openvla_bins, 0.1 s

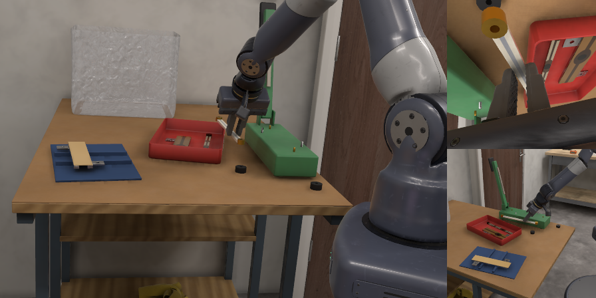R 26 -46 1349, -19 66 73, -97 -1 -24, 13. Base. Camera 402, 8 -96 -26

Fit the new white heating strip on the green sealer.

148 128 134 128 130 129 0 128 128 128
